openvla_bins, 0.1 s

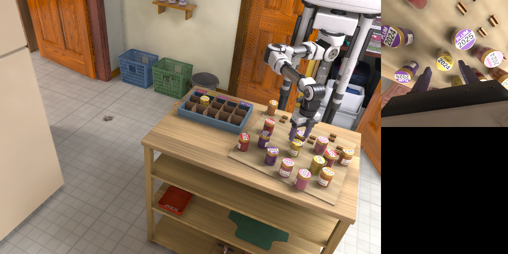R 471 41 1362, -6 79 61, 94 -17 31, 66. Base. Camera 1783, 6 -79 -60

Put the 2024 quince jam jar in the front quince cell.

128 132 131 128 128 128 154 128 128 128
